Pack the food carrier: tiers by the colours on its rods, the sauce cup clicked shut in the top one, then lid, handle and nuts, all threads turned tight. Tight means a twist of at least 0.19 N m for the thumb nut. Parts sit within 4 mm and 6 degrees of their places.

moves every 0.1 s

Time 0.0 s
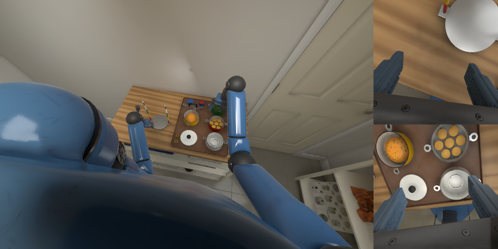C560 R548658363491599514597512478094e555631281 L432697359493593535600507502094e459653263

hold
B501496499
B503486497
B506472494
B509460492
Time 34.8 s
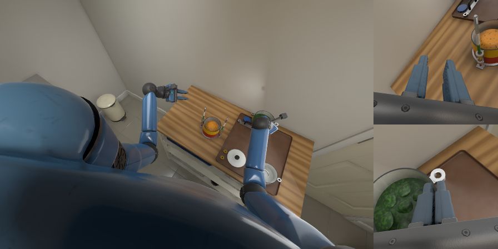C560 R630674352570562535546499411007e567647254 L502656390581550530498553415026e457648296

R458466513
R457467512
R456469511
R455471509
R452473507
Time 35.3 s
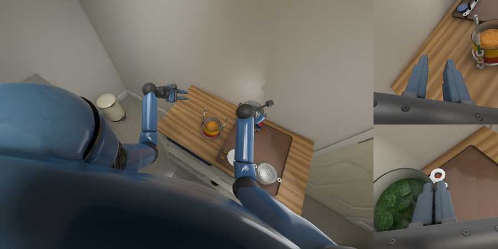C560 R605658357570562535546499411007e559645260 L502656390581550530498553415026e457648296

R450475505
R449479503
R448484500501501500500
R447488497
R447493494
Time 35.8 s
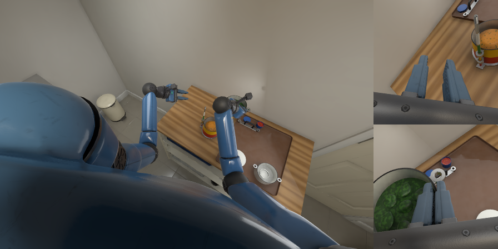C560 R577648358570562535545499411007e549642264 L502656390581550530498553415026e457648296

R448499492
R455510492
R464518493500501500500
R478521495
R491518498
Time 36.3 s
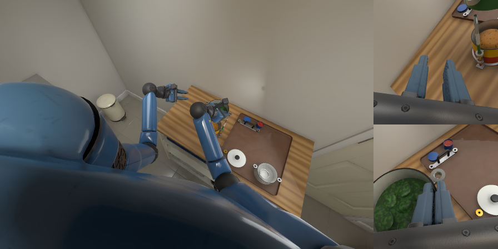C560 R555654354571562534544498410007e542642263 L502656390581550530498553415026e457648296

R499511499
R500502500
hold
hold
R500499499501500500500
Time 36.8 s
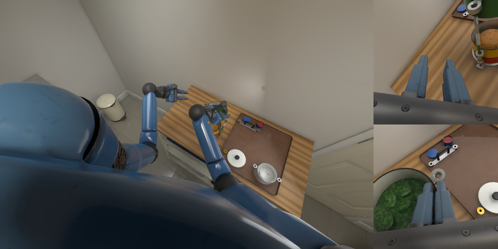C560 R555657354570562534545499410007e541642262 L502656390581550530498553415026e457648296

hold
R500501500502500500500
R500504500503499501500
R500509499503499501500
R500515499
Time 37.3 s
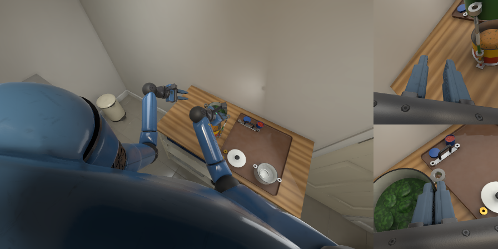C560 R555660354570562537545502411007e542643260 L502656390581550530498553415026e457648296

R500524499
R499534500
R499541499
R499544499
R500538499
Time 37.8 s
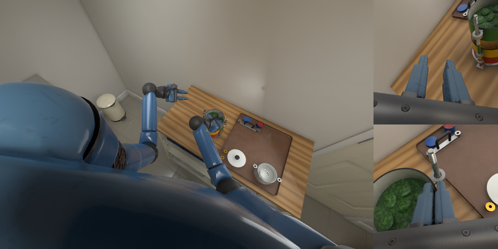C560 R555680354570561536545502411007e543645258 L502656390581550530498553415026e457648296

R500526499
R499514499
R499506499
R500502500500500500519
R500500500
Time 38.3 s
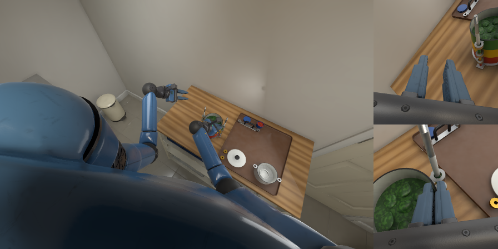C560 R555688354570561536545501411007e543644258 L502656390581550530498553415026e457648296

hold
hold
hold
hold
hold
hold
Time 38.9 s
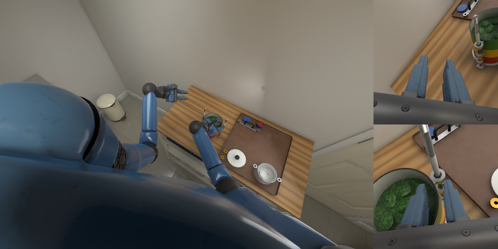C560 R555688354570561537545502411026e543645258 L502656390581550530498553415026e457648296

R500492499
R501485498500500500503
R505480488
R510480476500501500500
R516487464500502500500
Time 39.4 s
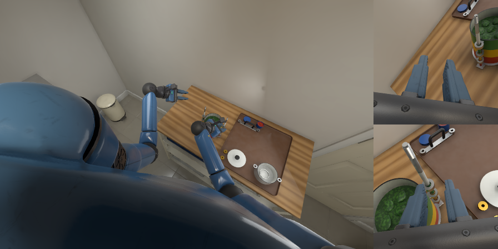C560 R558680346570562536545502411029e545647252 L502656390581550530498553415026e457648295

R520495456500503500500
R524500453
R526503455500502499500
R529506458500503499500
R531508460500503499500
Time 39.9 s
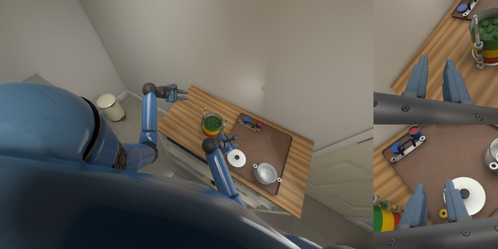C560 R572681322571562533541502409029e554653230 L502656390581550530498553415026e457648296

R532510462499503499500
R534511463
R536512465500502500500
R537513466500503500500
R538514468
